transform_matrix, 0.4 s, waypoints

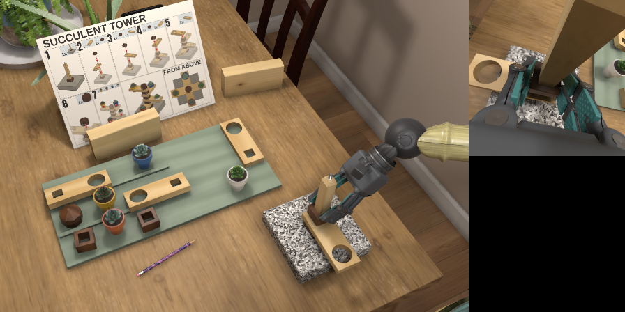R 594 -218 126, 2 72 -69, 100 -2 0, 43. Camera 94 272 1123, 56 -29 -78, -43 -90 2
matrix: 0.010 1.000 0.017 0.594 0.690 -0.019 0.724 -0.218 0.724 0.005 -0.690 0.126; gripper: 0.043

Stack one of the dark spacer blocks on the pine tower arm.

matrix: 0.010 1.000 0.020 0.594 0.692 -0.021 0.722 -0.219 0.722 0.007 -0.692 0.117; gripper: 0.034
